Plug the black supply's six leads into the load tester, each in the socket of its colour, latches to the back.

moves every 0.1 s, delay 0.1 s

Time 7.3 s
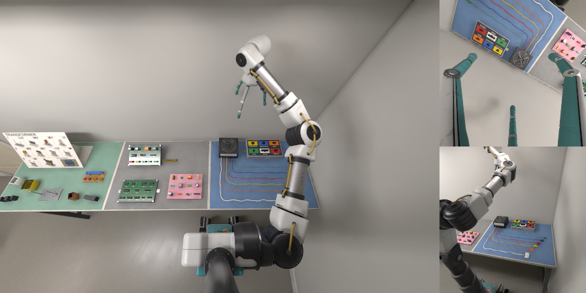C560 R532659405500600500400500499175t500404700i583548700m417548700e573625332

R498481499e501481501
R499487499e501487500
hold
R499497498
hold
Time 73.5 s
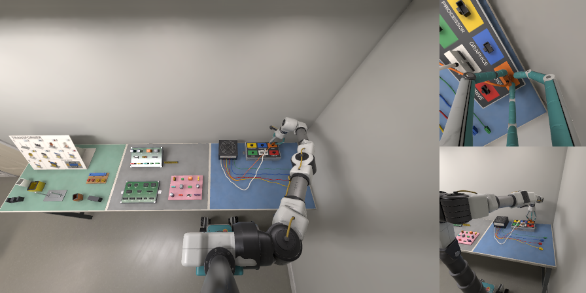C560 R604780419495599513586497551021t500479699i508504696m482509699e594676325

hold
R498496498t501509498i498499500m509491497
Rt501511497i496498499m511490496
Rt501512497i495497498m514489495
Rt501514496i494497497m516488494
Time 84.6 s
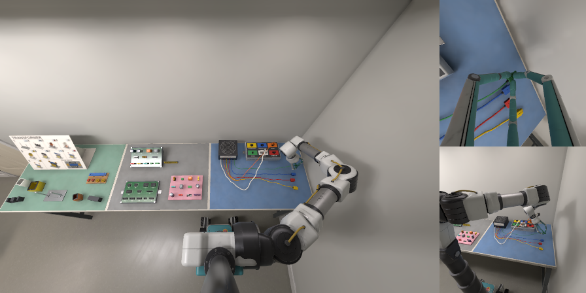C560 R640779370553585501550470418009t500488699i506504698m489507699e621661303

R474447508492481508500e510476487
R472450509492480508500
R471454509492481508500
R467463510491481508500
R465471511491481508500
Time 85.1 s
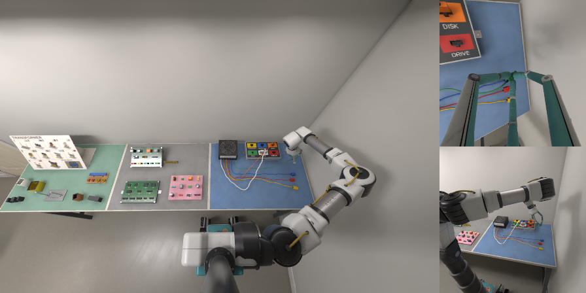C560 R626757375540592504576469442009t500488699i507504698m489507699e626650297

R461480513492480508500
R458488514492480508500
R456493514492481508500
R455497514492481508500
R454499514492481509500e483501522
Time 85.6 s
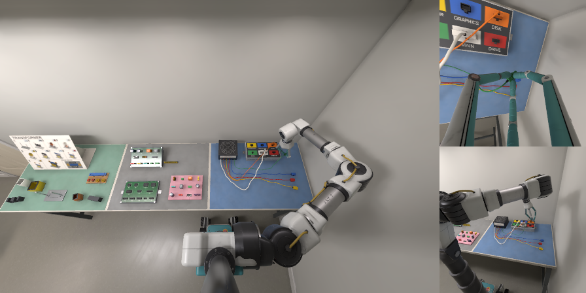C560 R610752380529596503591473468009t500488699i507504698m489507699e622649302

R454499514492480509500e482501522
R454498514492480509500e480505524
R454498514492481508500e480508522
R454499515493481508500e478509523
R454499515493481508500
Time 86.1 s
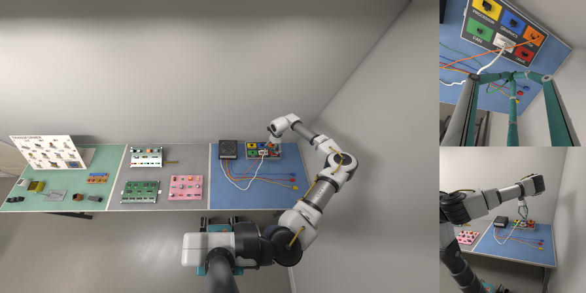C560 R588753387516599497599484501009t500488699i507504698m489507699e613650313

R453499515493480509500
R453499514492480509500
R455501514492481508500
R457504514493482508500
R466513512494484507500
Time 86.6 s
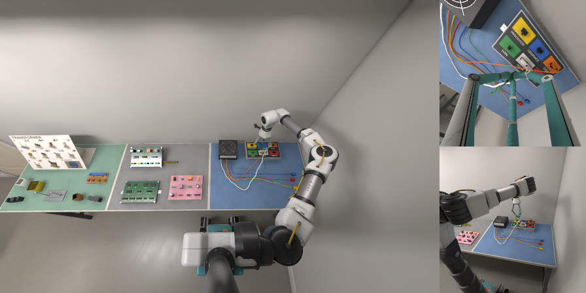C560 R570753393506599489596497528009t500488699i507504698m489507699e603653322

R476522510495486506500
R487530507496489504500
R494534505497491503500
R498536503497492503500
R499534502498493503500
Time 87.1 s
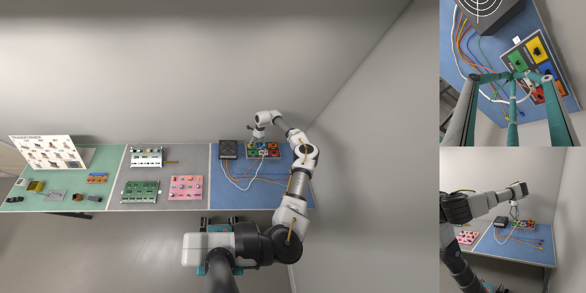C560 R562764396501598482589507545009t500488699i507504698m489507699e592663329

R499529501
R499521500
R499512499
hold
hold
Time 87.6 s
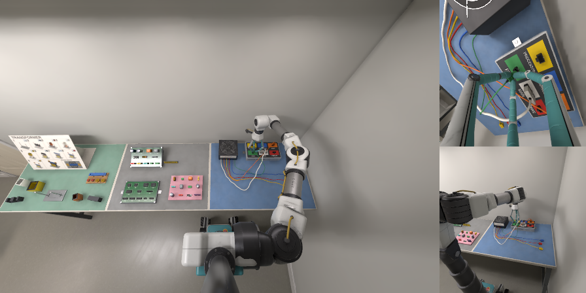C560 R562775397500598481586510549009t500488699i507504698m489507699e586671330

hold
hold
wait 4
R498500498499503499500
R498502498498505499500
R498504498
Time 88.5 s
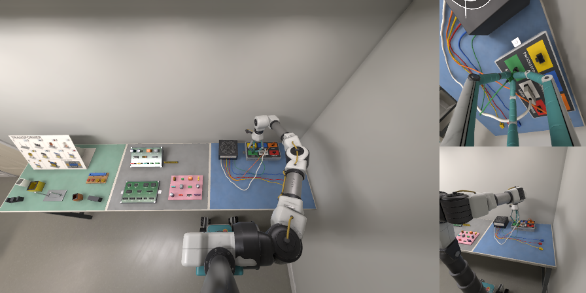C560 R562775397500598480587510548009t500488699i507504698m489507699e586671331

R500505498
R500505498500501499500
R499504498
R499503498
R499503499t499508497m509490496
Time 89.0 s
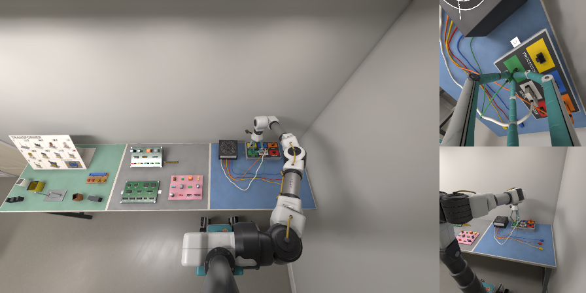C560 R562777397500598479589509545009t500488699i507504698m489506699e584673331

R500502500502500500500t499510497i499499500m510490495
R500501500504500500500t499511496i498499500m512489495
R500499501505500500500t499510497m511490495
R499499502506500500500t499510497
R499499502506500500500t499510497
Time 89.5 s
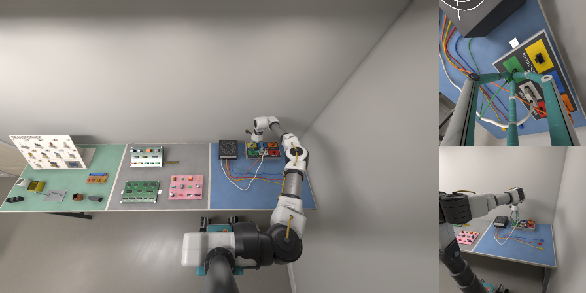C560 R562777398500599484589507545008t500488699i506503698m489506699e587672331

R499499503506500500500t499509497i493496497m511491496
R500499502506500500500
R499499502507500500500t499509497i498498499
R499499501507500500500
R499499501506500500500
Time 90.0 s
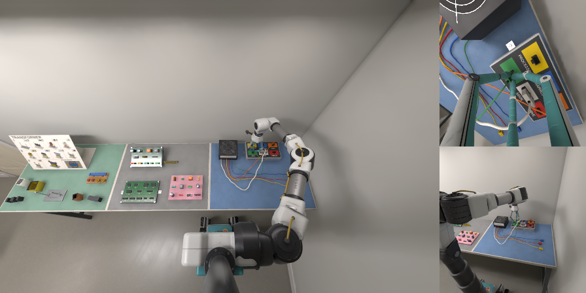C560 R562777400501600493589503546006t500488699i503501697m490506699e592670328

R499499501506500500500
R499499502506500500500
R499499501e505496497
hold
hold
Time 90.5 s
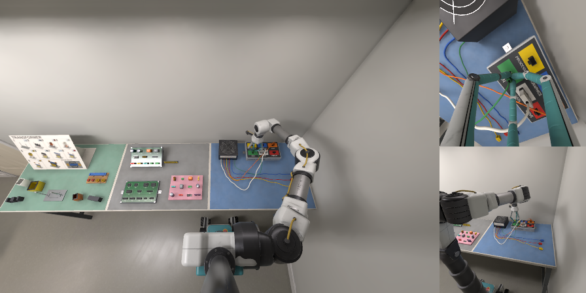C560 R562777401500600499589500546006t500489698i503501697m490507699e595668327

hold
Rt499508498i499500500m508490496
Rt499509497i498500499m510489495
hold
Ri498499499
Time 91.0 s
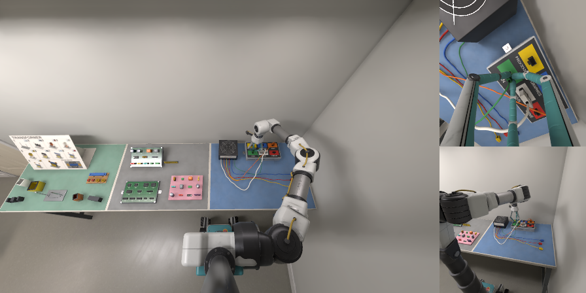C560 R562777401500600499589500546006t500489699i503502697m490507699e595668327

hold
hold
R499499498506500500500
R499499496512500500500
R499499494516500500500
R499499494517500501500
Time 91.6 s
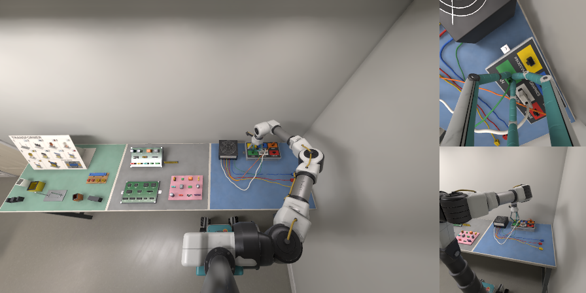C560 R562777401501600510589495546006t500489698i503502697m490507699e601666323

R499500496512500501500
R499502497
R499504498502501500500
R499505498
hold
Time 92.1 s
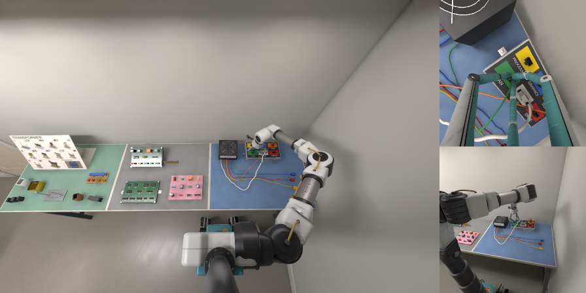C560 R562778401500598521589491545006t500489698i503502697m490507699e605664320

hold
hold
R500506498t499511497i494496497m513486494
R500508497t499512496i493496496m514485493
R500508497t499511496i492496496
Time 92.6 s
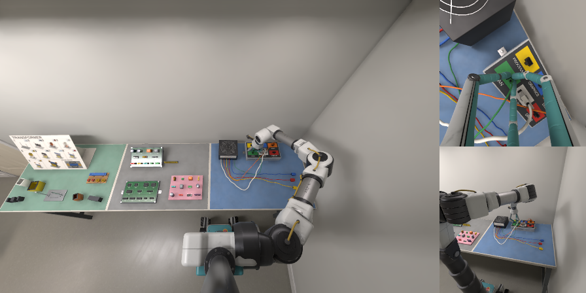C560 R562779401500598521589491544005t500489698i503502696m491507699e605665320

R500507497i493496497m512485494
hold
hold
hold
R501508496499501499500t499512497i491495496m513484493
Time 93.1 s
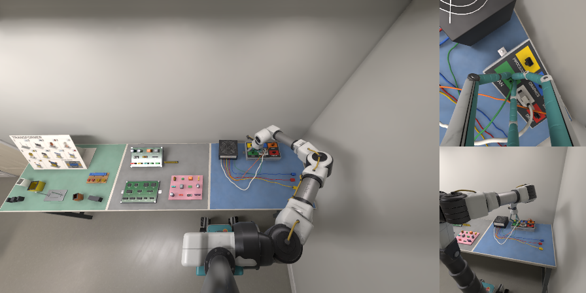C560 R562779401500598521589491544005t500490698i503502696m491508698e605665321

R501510496499502499500m513483493
Ri490495496
hold
hold
R501506496
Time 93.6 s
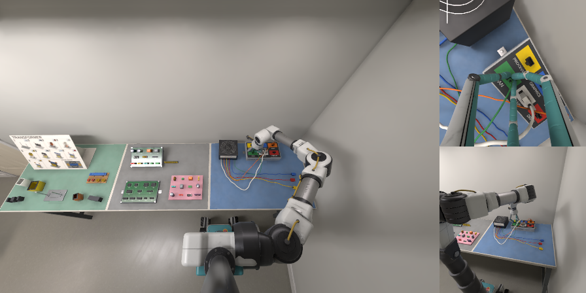C560 R562780401501598521590490542005t500489698i503501696m491507698e605666321

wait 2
R501507496
R501509496
hold
R501508496
R501504497t500513496m512482494
R500501498499499500500
R500497499499498500500
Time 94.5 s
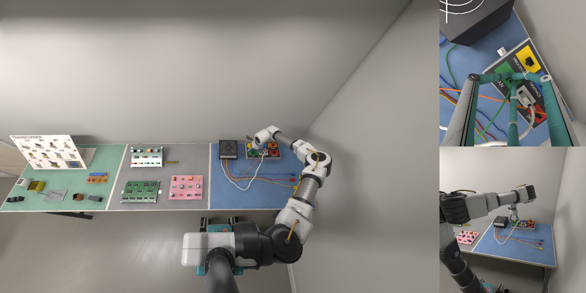C560 R562780401501598521590490543005t500489698i503501696m491507698e605666321

R499494499500497500500
R499494499
Rt500511496i495498498m510485494
Ri497499498m510487494
Rt500513495i495498497m512486493
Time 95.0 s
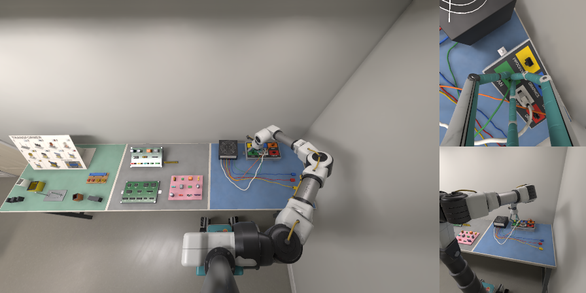C560 R562779401500598521589491545005t500488699i502501696m490506699e605665319

Rt499515495i493497497m514485493
Rt499515494m515484492
hold
Ri495497498
R499498499t500508497i497499499m508492496
R499499500t500500501i500501500m501500500
R499500500t500499500i501501500m499500500
R499500500t500499500i502501500m499501500
R499500500t500498499i502501500m499501499
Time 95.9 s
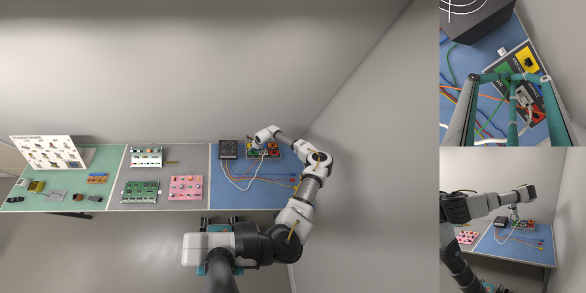C560 R562779401500598521589491545007t500486699i501501695m488507700e605665320

R499499500t500498499i503501500m498501499
R499493500t500495500i509505502m496502500
R499481499i511506503
R499469499500501499500t500495501i512507504m495503501
R498461499501503498500t500493500i512507502m493504500
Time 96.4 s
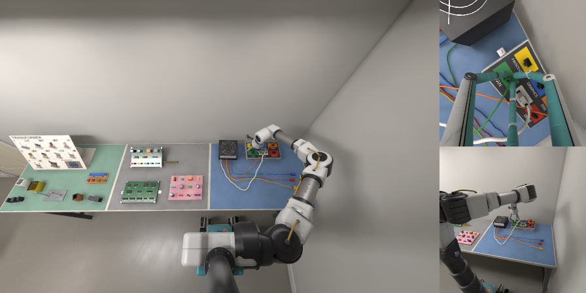C560 R562776401500598521589491545021t500481699i511506697m484509699e605663319

R498455498502508497500t500494500e503474500
R498448497504513494500i505503501
R502450492505518492500
R509460484506520491500
R519475475506521491500
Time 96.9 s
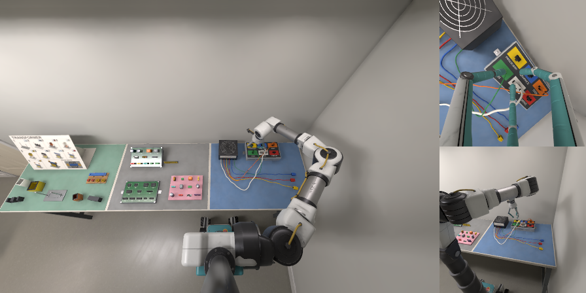C560 R562758401508597524593484533038t500475699i522512700m478513699e607652319

R527489467506521491500
R532497462506521491500
R534501460506521491500
R534502460506521491500
R533502460506520491500
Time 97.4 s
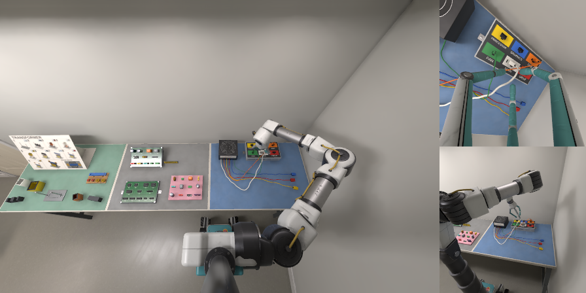C560 R577752387531591527595469498038t500475699i522512700m478513699e614646312

R533502460506521491500
R533503460506521490500e509500490
R533502460506521490500
R533502461506521490500
R533502461506521491500e513511486
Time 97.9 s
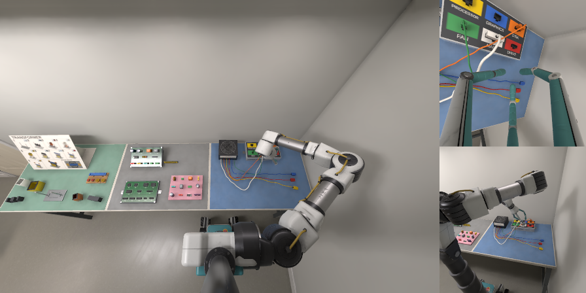C560 R591753372548584524586459469038t500475699i522512700m478513699e617645309

R534503461506521491500e514518485
R534503461506521491500
R534503461506521490500
R533504462506521490500
R532506462506520490500
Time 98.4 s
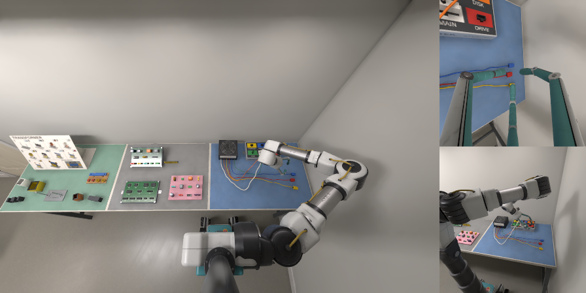C560 R607755355565575514566454441038t500475699i522512700m478513699e622651303

R529511466507520491500
R525518470506520491500
R520527476506520491500
R515536481506519491500
R511544486506518492500
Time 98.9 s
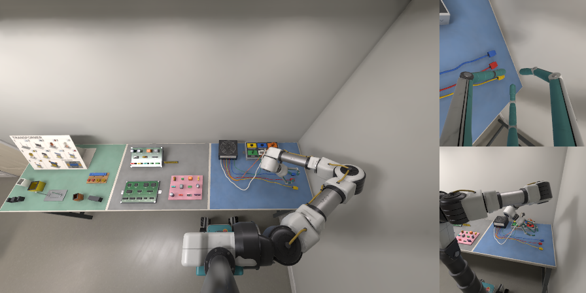C560 R621762339577564497536453419038t500475699i522512700m478513699e622660303

R509549488506517492500
R507547490505516493500
R506541491505514494500
R504529493503510496500
hold
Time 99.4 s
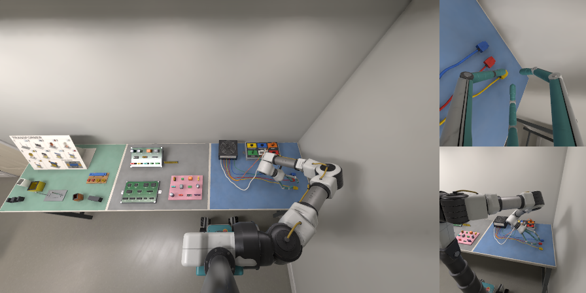C560 R625780334581556483512457411038t500475699i522512700m478513699e615673309

R500505498501502500500
hold
hold
hold
hold
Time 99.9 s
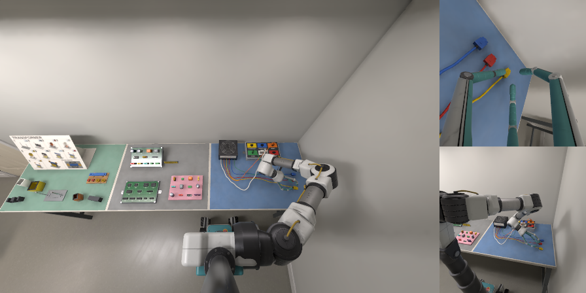C560 R626784333581556480507458410038t500475699i522512700m478513699e613676310

R505505498500501497500
R512513497499502494500e489513507
R516519496499503493500
R515519497499503494500
R512516496
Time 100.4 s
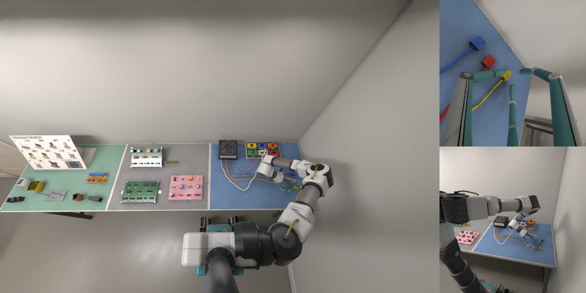C560 R631789332584550477501457410038t500475699i522512700m478513699e609680312

R509514496
R505512497
R502510498
R500506499
hold
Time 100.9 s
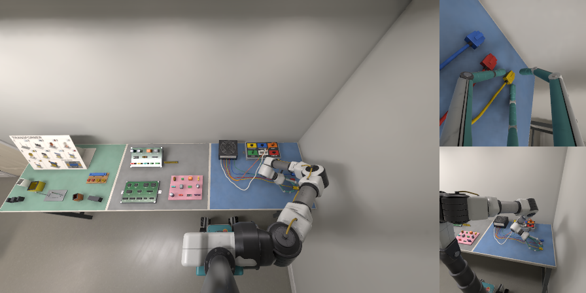C560 R634794331584549476500456410038t500475699i522512700m478513699e608684312

hold
Rt500499501
hold
Rm499499501
hold
Rm499498501
Rt500498500
hold
Rt500505500i494497500m505496500
R499501498t500511501i490494500m509494500
Rt500506498i492495497m508494497
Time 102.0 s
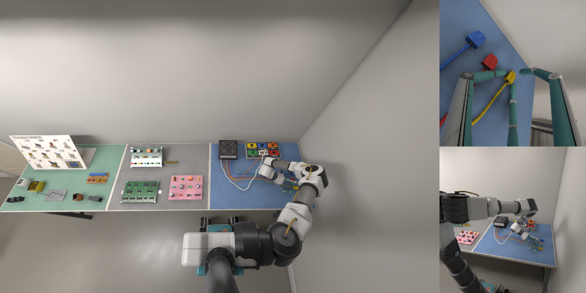C560 R634795331584549476500457410031t500478699i519511700m481511700e608684312

R498500499t500513496i483490494m517490494
Rt500511495m516489493
R498499499t500507498i496498499m507493497
Rt500507498m506490497
Rt500509497i497498498m508488496
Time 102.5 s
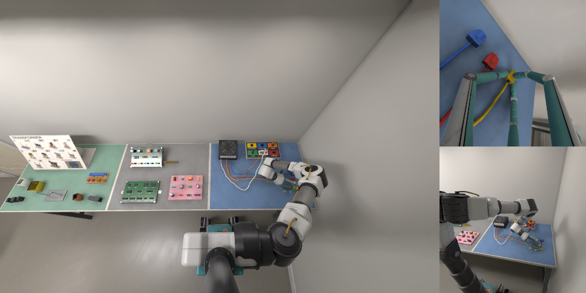C560 R634795331584549476500456410014t500483698i506503696m488511699e607685312

Rt500511497i494496497m510486495
hold
Ri495497498m510486495
hold
R499497499
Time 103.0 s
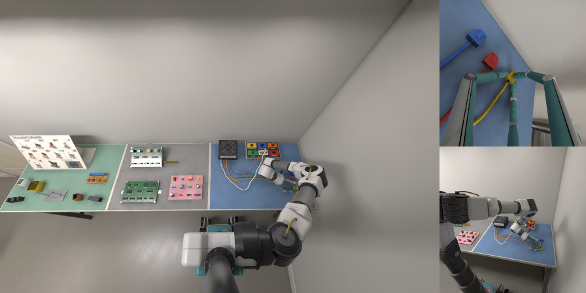C560 R634795331584549476500456410014t500483698i506503696m487510699e607685312

R499494499m510485495
R499490499
R499486499
R499481499
R499477499500500499500m510485495
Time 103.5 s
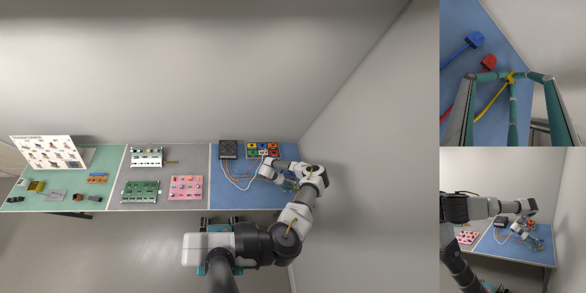C560 R634793331584549476500456410014t500483699i505503696m487509699e608683312

R499480499
R499487499
Ri498498499m511485494
hold
R499498499
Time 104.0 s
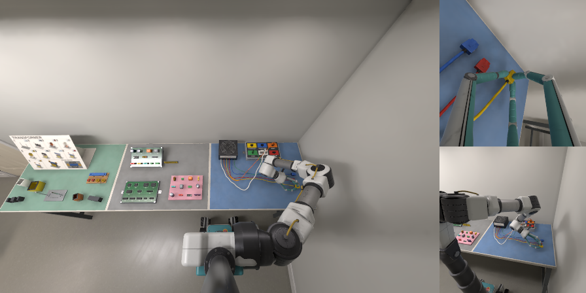C560 R634787331584548477500456410014t500482699i505503695m485508699e611679311

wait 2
R495489503498496502500
R491479508497492504500t500512496i499499500m512485494
R486466513495487507500
R483459516493485509500
R481454519492483510500
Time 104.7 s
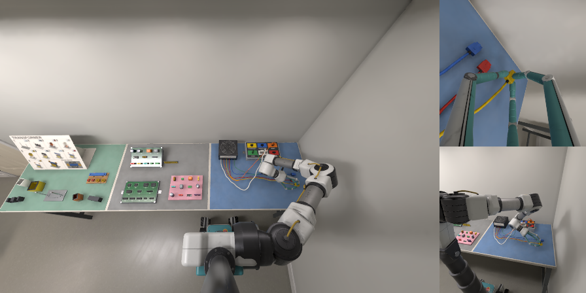C560 R631780335584552483512453412014t500483698i505503696m485508699e615671309

R480453520492482510500
R480453521492481510500e516462487
R480454521492482510500
R479458523492482510500
R476464525492482510500
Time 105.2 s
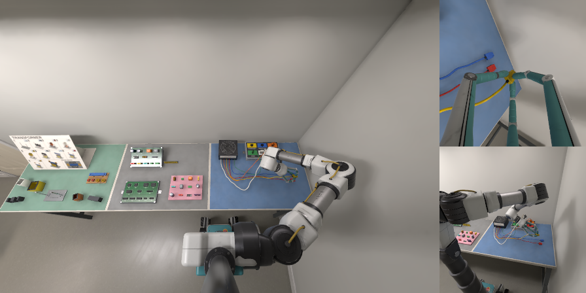C560 R622761345577564498542448426014t500483698i505503696m485508699e621656304

R474472528492481510500
R472479530492481510500i500498499
R469487533492482510500
R468492535492482510500
R467495537493482510500
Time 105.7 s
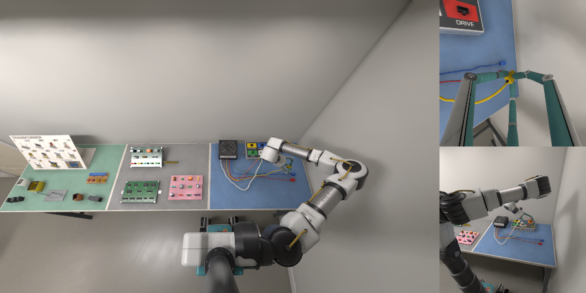C560 R612752357567574508565448445014t500483698i506502695m485508699e621650304

R467497537493481511500
R466497537493481511500
R467497537492481511500t499512496m513485493
R467498538492481510500e488496513
R467498538493481511500
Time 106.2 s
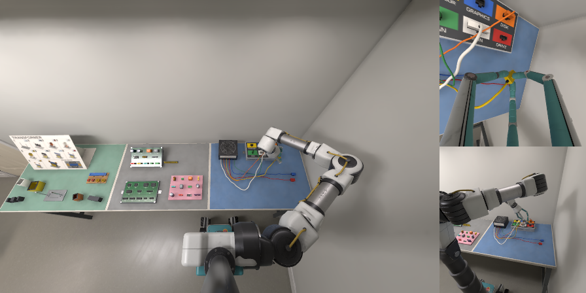C560 R597752374551585515584454472014t500483698i506502695m486508699e617648309

R466498538493481511500
R466497538493482511500
R466497538493482511500
R466498538493481511500
R467499538493481510500
